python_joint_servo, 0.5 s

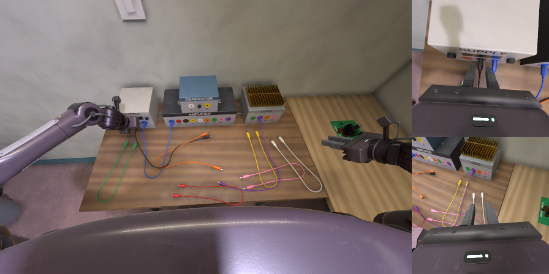R joints 39 120 -82 119 -1 18 76, 385 -456 988, 65 30 -70, 42 -91 0, 24. L joints 46 56 -63 88 -46 -31 99, 590 312 853, 49 0 -87, 0 -100 0, 24. Torso joints 780. Base. Camera 124 -5 1476, 52 -3 -85, -6 -100 0
right.servo_j([0.684, 2.095, -1.437, 2.082, -0.025, 0.318, 1.325])
right.gripper.move(0.024)
left.servo_j([0.804, 0.985, -1.101, 1.538, -0.802, -0.536, 1.737])
left.gripper.move(0.024)
torso.move(0.780)
base.move(0.000, 0.000, 0.000)

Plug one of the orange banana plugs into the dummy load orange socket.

right.servo_j([0.684, 2.094, -1.436, 2.081, -0.026, 0.318, 1.325])
left.servo_j([0.759, 1.200, -1.069, 1.783, -0.820, -0.395, 1.634])
base.move(0.000, 0.000, -0.001)
